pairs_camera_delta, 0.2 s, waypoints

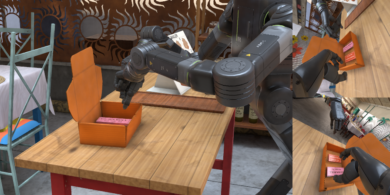R -45 -49 1538, -10 98 15, -58 7 -81, 63, tips 15 8 125, 24 86 126, 6 86 126, -10 40 66, -22 39 60. L -71 17 1320, -35 89 30, 16 37 -92, 19, tips 17 -26 122, 18 -73 127, 5 -47 101, -10 -43 58, -22 -42 52. Base. Camera 574, 0 -96 -29

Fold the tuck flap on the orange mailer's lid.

R: position x=+0 y=+0 z=+0 grip=+1 thumb thumb_x=+0 thumb_y=-1 thumb_z=+0 index index_x=+0 index_y=+0 index_z=+0 middle middle_x=+0 middle_y=+0 middle_z=+0 ring ring_x=+0 ring_y=+0 ring_z=-1 little little_x=+0 little_y=+0 little_z=+0 | L: grip=+76 thumb thumb_x=-3 thumb_y=+37 thumb_z=+1 index index_x=+5 index_y=-31 index_z=-2 middle middle_x=+1 middle_y=-54 middle_z=+25 ring ring_x=+0 ring_y=+2 ring_z=+6 little little_x=+1 little_y=+2 little_z=+5 | base forward=+0 left=+0 turn_left=+0.0
